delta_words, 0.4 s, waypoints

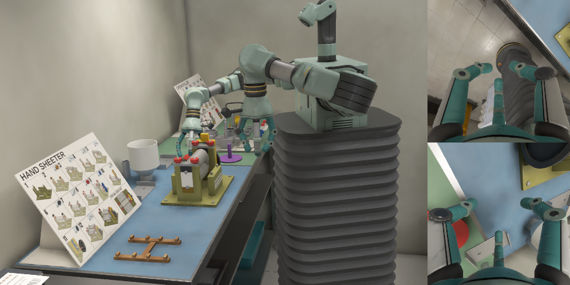R -138 606 1929, -11 91 -40, -84 -31 -45, 85, tips 0 -50 147, 44 25 147, -44 25 146. L 93 401 1284, -1 100 1, -81 -1 58, 33, tips 0 30 147, 18 -11 147, -18 -11 147. Base. Camera 669, -2 28 96, 100 7 0

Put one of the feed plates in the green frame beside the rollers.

R left 41 up 1 away 32 tipaway 11 cw 24 tipright 11 close 1t500500500i500500500m500500500 L right 0 close 1t500500500i500500500m500501500
